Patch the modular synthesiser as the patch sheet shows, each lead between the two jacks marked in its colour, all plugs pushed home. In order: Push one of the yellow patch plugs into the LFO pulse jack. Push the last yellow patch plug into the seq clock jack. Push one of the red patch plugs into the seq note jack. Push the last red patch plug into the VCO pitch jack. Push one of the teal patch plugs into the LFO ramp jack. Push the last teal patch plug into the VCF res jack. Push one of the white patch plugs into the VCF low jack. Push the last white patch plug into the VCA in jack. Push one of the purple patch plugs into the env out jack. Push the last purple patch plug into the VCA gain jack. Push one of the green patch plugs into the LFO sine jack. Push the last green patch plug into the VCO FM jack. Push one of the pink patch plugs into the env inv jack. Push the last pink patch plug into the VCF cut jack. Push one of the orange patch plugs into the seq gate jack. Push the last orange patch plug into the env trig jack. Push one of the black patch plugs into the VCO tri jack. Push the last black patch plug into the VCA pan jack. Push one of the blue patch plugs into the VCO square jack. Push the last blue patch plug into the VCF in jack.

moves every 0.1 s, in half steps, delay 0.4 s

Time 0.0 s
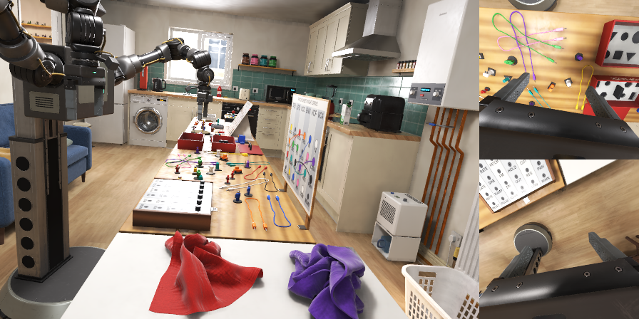C513 R401532466500600500488500401110e341450456 L455551675500600500511500599110e410465713

hold
B501500497
B505500487
B511500474
R500502497 L502500496 B517499460
L505500494 B521499449
B525499439
R498500497 L502500496 B529498433
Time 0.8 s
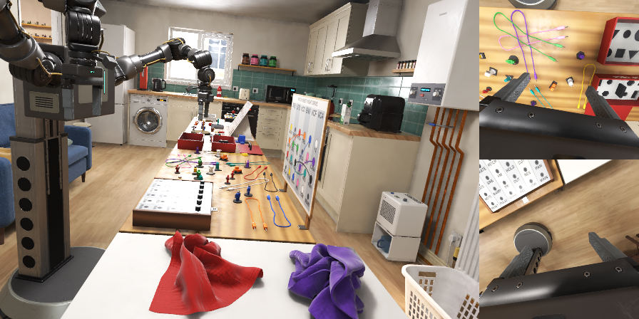C513 R398532464500600500485500401110e338450455 L459551671500600500515500599110e415465710

B532498425
B533498420
L500500497 B533498421
B534497419
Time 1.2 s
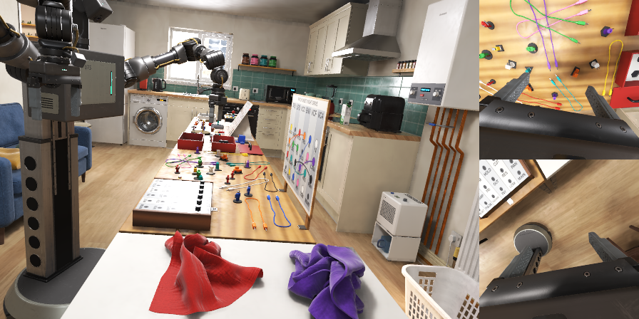C513 R384532450500600500469500405110e323450451 L479551644500600500531500595110e442465690

R497500500 B533497422
B530498428
B527498437
B524498445
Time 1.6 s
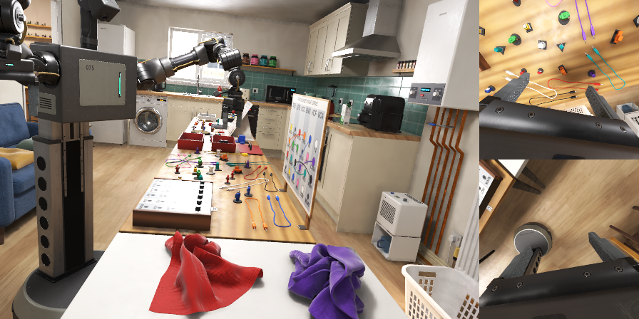C513 R362532435500600500448500415110e303450451 L499551602500600500552500585110e474465655

R500498503 B519499455
R501498502 B514499467
L499498506 B508499480
R502498503 B503499493
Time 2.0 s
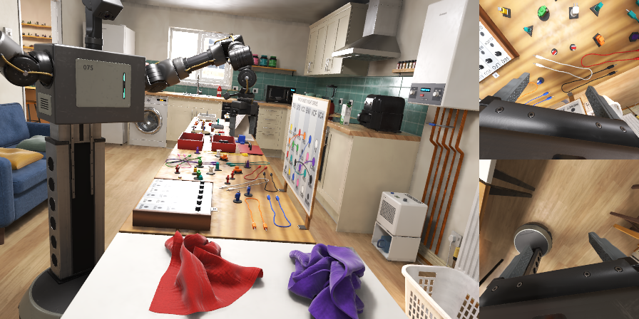C513 R343533427500600500434500425110e289450453 L507551568500600500566500575110e489465629

L500500507 B500500507
L501500504 B500500520
B500500533
R504500499 L501500502 B500500545
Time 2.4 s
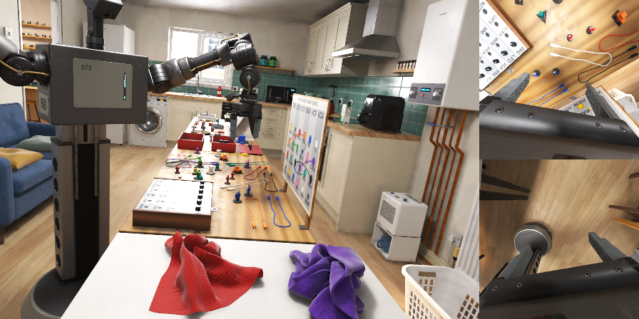C513 R334533424500600500428500431110e281450455 L509551551500600500572500569110e498465610

L502500503 B500500556
R504498502 B500500565
L501500504 B500500572
B500500577
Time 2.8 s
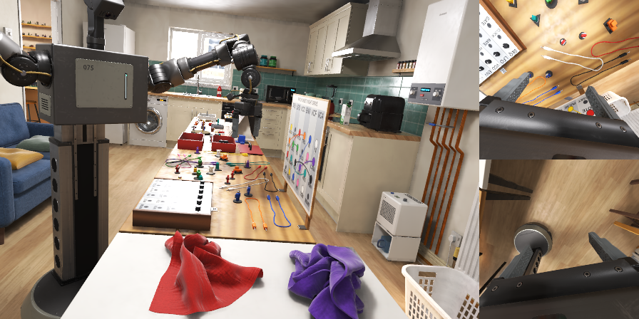C513 R347533424500600500434500425110e292450450 L511551565500600500566500575110e495465623

R501500502 B500500580
B500500582
L498500501 B500500580
B500499577
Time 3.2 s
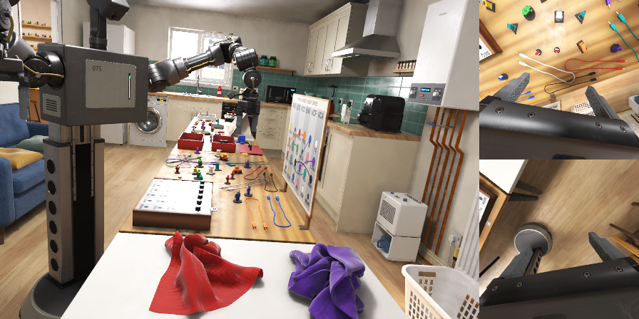C513 R379532426500600500450500413110e319450440 L511551597500600500550500587110e484465650

B500499571
B500499563
B500499553
R498500497 L500498497 B501499544
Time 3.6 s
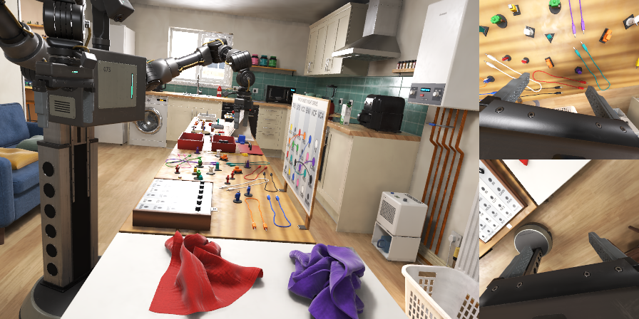C513 R414532436500600500471500404110e353450436 L502551633500600500528500596110e464465679

B501499531
L502500496 B500499518
R498500497
L499498496
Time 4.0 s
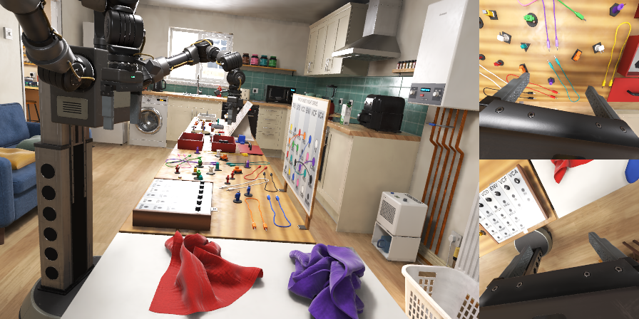C513 R436532448500600500487500401110e376450438 L492551656500600500513500599110e447465695

hold
hold
hold
hold
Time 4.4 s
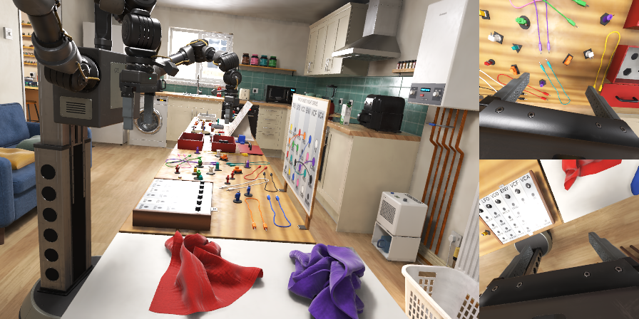C513 R440532450500600500490500400110e380450439 L490551660500600500509500600110e443465698

hold
hold
B500500500
hold
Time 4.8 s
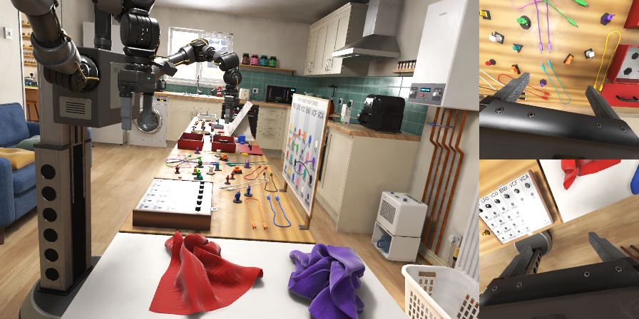C513 R440532450500600500490500400110e380450439 L490551660500600500510500600110e444465697

R499500498502500499500
R498500494503500498500
R496500488505500494500
R495500484507502492500
R494500479510502490500e463520481
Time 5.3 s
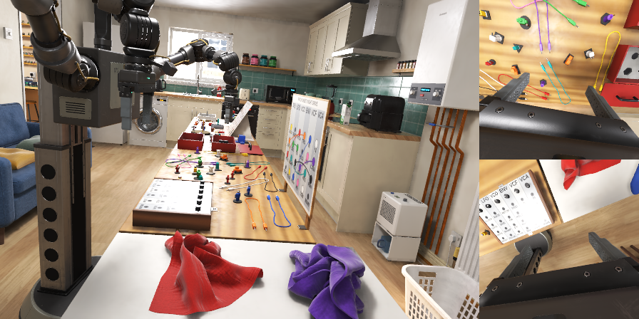C513 R440532450500600500490500400110e379450438 L490551660500600500510500600110e444465697

R495502476512500489500e460524480
R495504476515498486500e453534475
R496508478515498484500e451544472
R497512477518498481500e449554469
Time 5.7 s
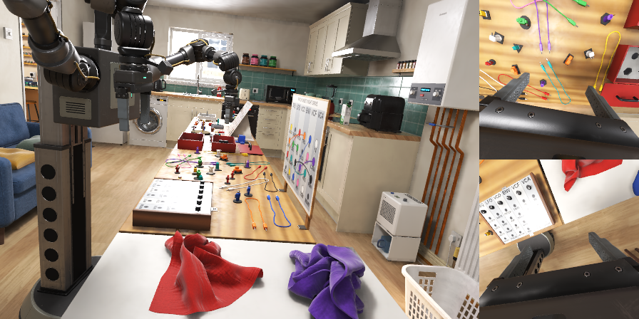C513 R439532447505600505490505401110e374453435 L490551660500600500510500600110e444465697

R501518479520496480500e453562468
R505522484521494479500e456570468
R513526490522490476500e461580469
R520530497522488473500e470590470
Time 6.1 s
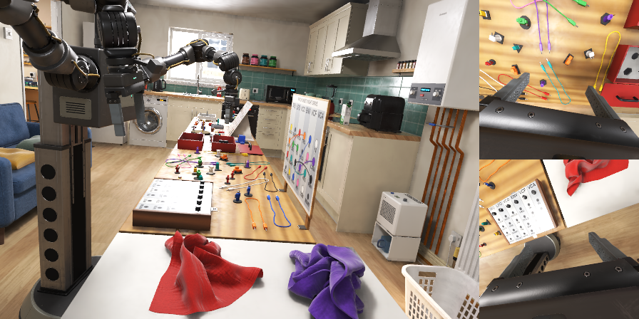C513 R438534443515598515492517402110e365461430 L490551660500600500510500600110e444465697

R530532507523486470500e481598472
R541534517523482470500e495604474
R549534528521478469500e510602480
R560532540520476467500e526606485
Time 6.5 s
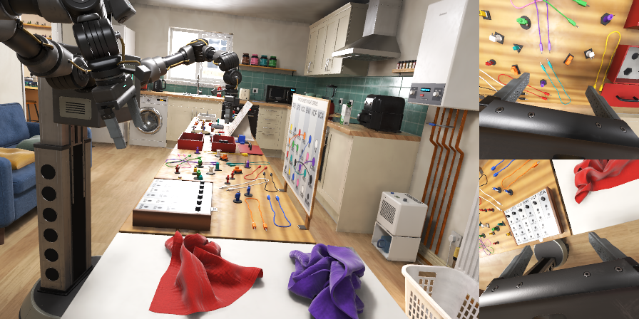C513 R440538440529591531502532405110e358476424 L490551660500600500510500600110e444465697

R571524554519472465500
R579518568515466464500e558594494
R578514574509458463500e572580503
R576508580501450459500e584570509
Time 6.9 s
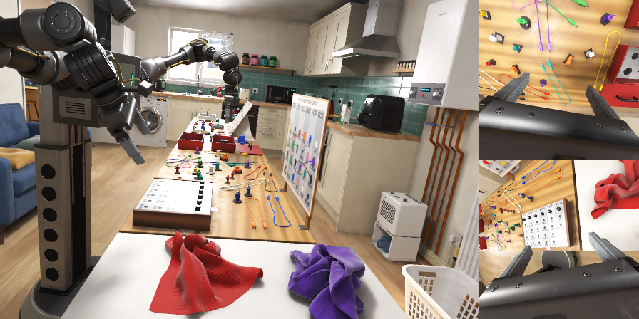C513 R449545445541578548522543412110e358496420 L490551660500600500510500600110e444465697

R570502585495444454500e593552510
R566496590491440452500e596536517
R564486594488438451500e605518523
R557480598488438454500e606502527
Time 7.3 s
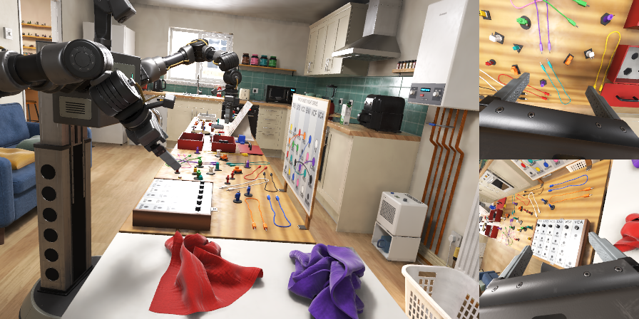C513 R464548459543563565555539426110e372513420 L490551660500600500510500600110e444465697

R547476598491444462500e599486528
R532478589495454474500e579470525
R519482578498464487500e565460523
R508484564499472496500e551458521
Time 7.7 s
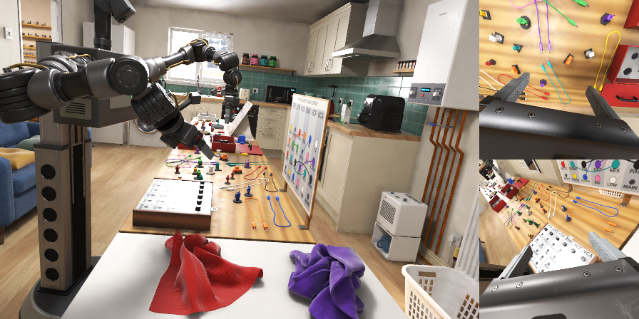C513 R476546477532555577588512455110e392518424 L490551660500600500510500600110e444465697

R504486552500476500500e545454519
R503486543500478500500e538452517
R499488536497480500500e531450517
R499488528496482501500e529448518
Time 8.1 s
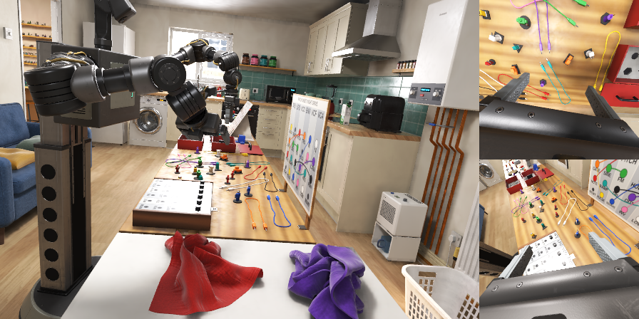C513 R481543492517554582598500480110e406511429 L490551660500600500510500600110e444465697

R497488520494484499500e523452517
R497488512494486499500e518454514
R496488508494488499500e514456515
R496488505496490501500e512456516
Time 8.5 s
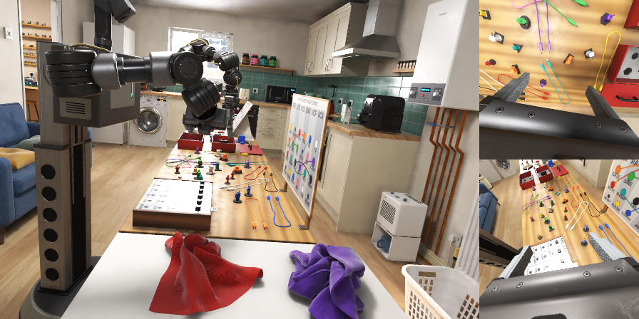C513 R481540500505555583600500494110e412501432 L490551660500600500510500600110e444465697

R496488501496490501500e511460514
R496490498494492499500e507464512
R498492497494494499500e506470511
R498494497
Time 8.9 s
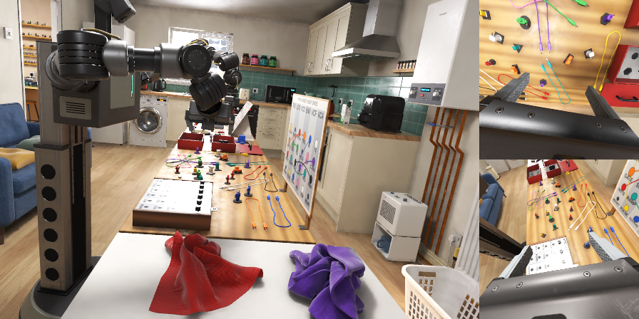C513 R481538502498558581600500502110e415493435 L490551660500600500510500600110e444465697

R498494497497498500500
R498496497
R499498498498498501500
hold
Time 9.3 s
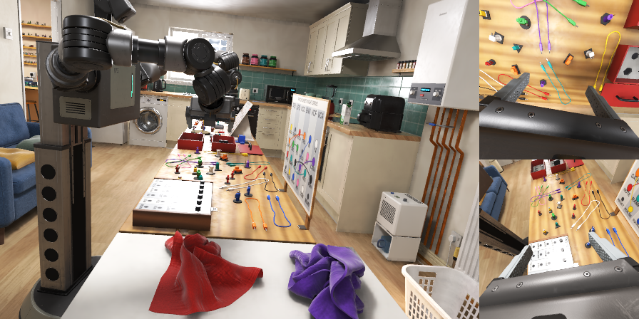C513 R480536501495561579600500507110e416487437 L490551660500600500510500600110e444465697

hold
hold
hold
L497508512
